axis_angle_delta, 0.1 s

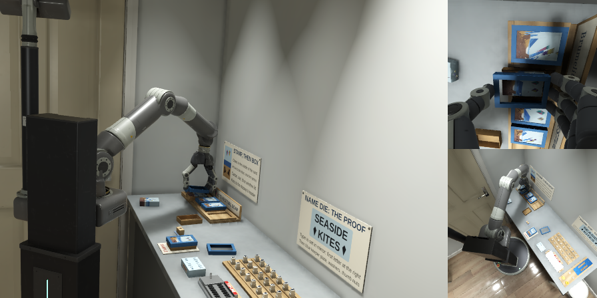R 710 -153 86, -6 8 -100, 66 -75 -10, 97, tips 0 -62 176, 30 57 178, 0 57 178, -30 57 178. Base. Camera -1189 -888 658, 94 30 -18, 32 -94 7

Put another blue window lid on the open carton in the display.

position: 0.0 0.0 -0.2; rotation: -0.33 -0.92 -0.20 1.3; gripper: 8.2; thumb: 0.0 0.6 0.0; index: 0.0 -0.4 0.0; middle: 0.0 -0.3 0.0; ring: 0.0 -0.4 0.0
base: 0.0 0.0 0.0
